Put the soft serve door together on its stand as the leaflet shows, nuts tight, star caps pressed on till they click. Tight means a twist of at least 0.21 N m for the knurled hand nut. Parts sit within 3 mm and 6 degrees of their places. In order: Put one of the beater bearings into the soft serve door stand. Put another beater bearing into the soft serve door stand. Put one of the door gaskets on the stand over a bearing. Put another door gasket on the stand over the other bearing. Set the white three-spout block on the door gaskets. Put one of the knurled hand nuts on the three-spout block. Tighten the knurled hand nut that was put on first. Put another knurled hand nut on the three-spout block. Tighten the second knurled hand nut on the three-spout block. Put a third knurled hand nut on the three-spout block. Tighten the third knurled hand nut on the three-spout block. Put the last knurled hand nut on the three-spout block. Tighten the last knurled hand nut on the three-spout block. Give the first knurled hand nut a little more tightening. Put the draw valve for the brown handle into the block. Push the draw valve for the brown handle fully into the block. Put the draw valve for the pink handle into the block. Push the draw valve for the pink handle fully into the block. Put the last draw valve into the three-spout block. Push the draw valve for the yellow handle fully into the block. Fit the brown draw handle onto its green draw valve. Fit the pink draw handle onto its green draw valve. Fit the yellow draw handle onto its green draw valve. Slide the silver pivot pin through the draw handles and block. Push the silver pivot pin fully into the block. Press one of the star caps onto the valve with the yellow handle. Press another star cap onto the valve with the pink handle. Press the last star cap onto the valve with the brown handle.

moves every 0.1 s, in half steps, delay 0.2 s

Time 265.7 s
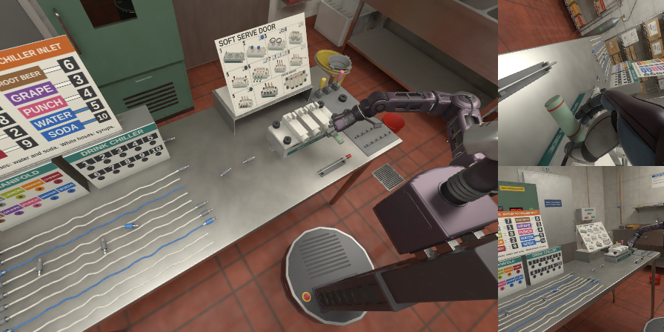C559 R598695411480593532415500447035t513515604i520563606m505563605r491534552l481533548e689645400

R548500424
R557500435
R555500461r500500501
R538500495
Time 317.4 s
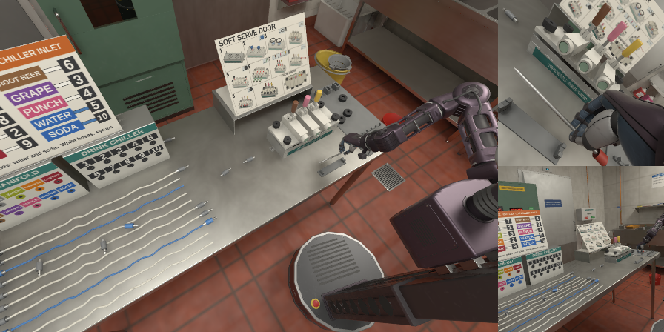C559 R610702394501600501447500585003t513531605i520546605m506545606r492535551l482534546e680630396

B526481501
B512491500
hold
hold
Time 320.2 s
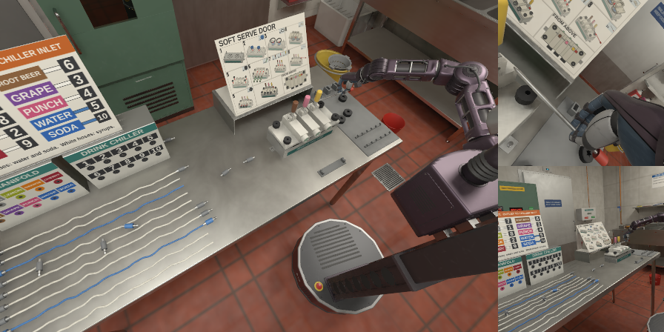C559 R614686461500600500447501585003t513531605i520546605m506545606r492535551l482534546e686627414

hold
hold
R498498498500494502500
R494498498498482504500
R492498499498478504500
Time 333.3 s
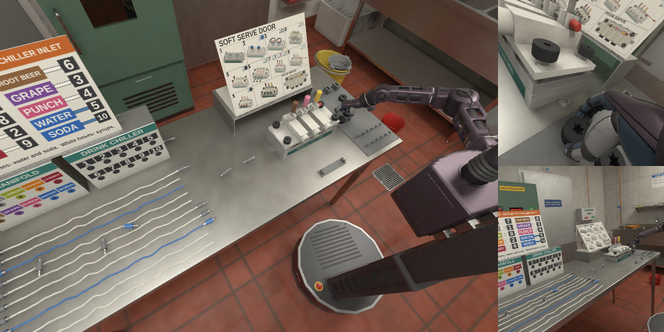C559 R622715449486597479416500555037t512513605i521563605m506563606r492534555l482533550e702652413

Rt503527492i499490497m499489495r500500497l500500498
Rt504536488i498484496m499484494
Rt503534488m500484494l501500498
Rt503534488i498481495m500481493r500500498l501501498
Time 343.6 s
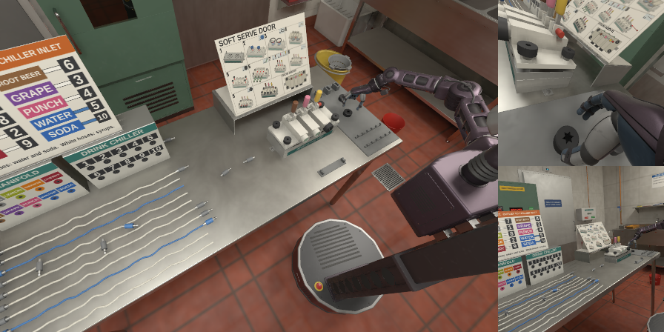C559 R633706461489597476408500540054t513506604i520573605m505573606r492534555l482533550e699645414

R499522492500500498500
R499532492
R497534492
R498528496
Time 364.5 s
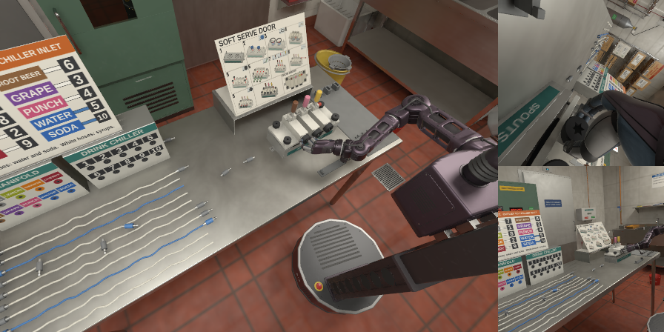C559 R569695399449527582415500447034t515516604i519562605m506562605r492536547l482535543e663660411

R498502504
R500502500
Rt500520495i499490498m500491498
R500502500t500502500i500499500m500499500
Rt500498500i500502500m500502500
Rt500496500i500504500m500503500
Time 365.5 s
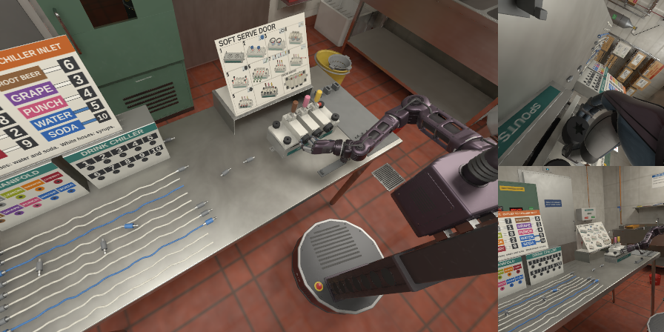C559 R569696400449527582415500447046t514510605i519568605m505567606r492536548l482535543e663660411

R503498492m500499500r500500503l501499503
R510498479r500500502l500499502
R521492462t499489500i500511500m500511500r500500502l501499502
R532478447
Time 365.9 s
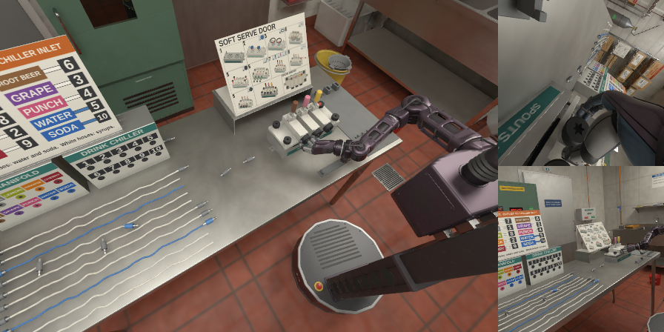C559 R569696399449527582415500447048t513509605i520569605m505569605r492534552l482533547e663660411

R535462439r500500502l500500501e500508498
R533450441e504520496
R528450452i500501500l500500501e503530492
R519460466r500500501e503532492
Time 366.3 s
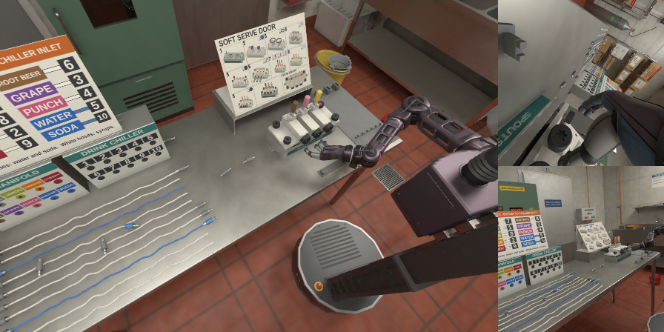C559 R576690388449527582415500447069t512499605i520580605m506580606r492534554l482532549e664661411

R510476479e501528492
R503490490e500516494
hold
hold
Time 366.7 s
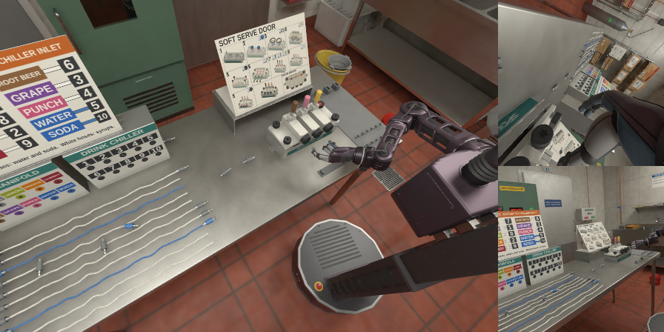C559 R579683382449527582415500447070t512498605i520580605m505581605r492534555l482532550e664667410

R500500498
hold
hold
hold
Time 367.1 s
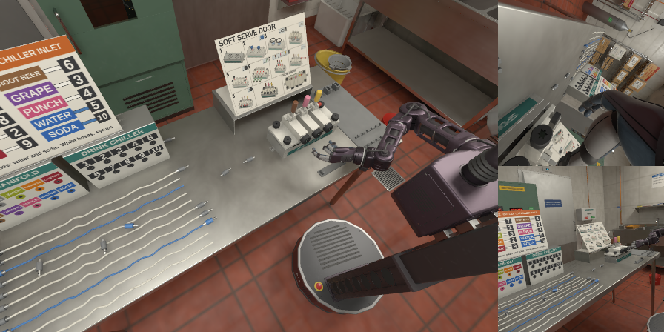C559 R579683382449527582415500447070t512498605i520580605m506581605r492534555l482532550e664667410

hold
hold
hold
hold
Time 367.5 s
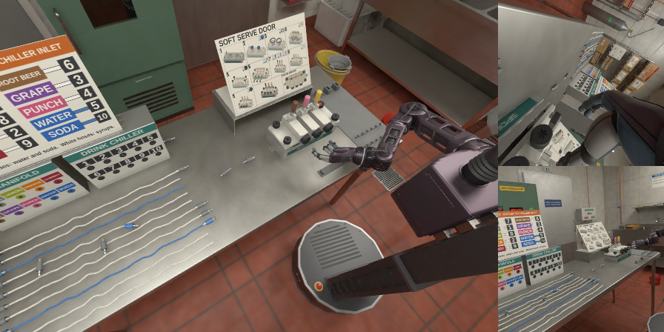C559 R579683382449527582415500447070t512498605i520580605m505581605r492534555l482532550e664667410

done
